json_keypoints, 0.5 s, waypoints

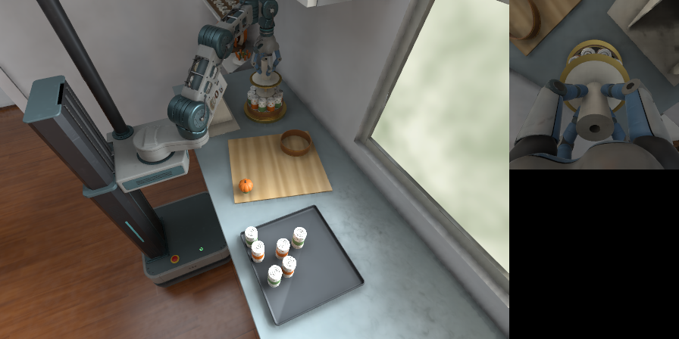R 633 200 1054, 1 0 -100, 9 100 0, 38, tips 0 -27 157, 29 0 157, 0 30 157, -28 0 157. Base. Camera 176 -813 1683, 22 59 -78, 93 -37 -2
{"arm": {"points": [631.8, 199.7, 1174.4, 629.9, 171.2, 1054.3, 635.4, 229.1, 1054.6], "thumb": [0.0, -27.4, 157.2], "index": [29.0, 0.0, 157.4], "middle": [0.0, 29.7, 157.4], "ring": [-28.3, 0.0, 157.1]}, "base": [0.0, 0.0, 0.000]}

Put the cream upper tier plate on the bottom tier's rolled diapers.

{"arm": {"points": [631.2, 199.1, 1112.0, 629.9, 178.4, 991.8, 633.9, 221.6, 992.1], "thumb": [0.0, -11.7, 150.3], "index": [5.1, 0.0, 146.4], "middle": [1.0, 5.8, 146.4], "ring": [-6.5, 0.0, 147.2]}, "base": [0.1, 0.0, 0.000]}
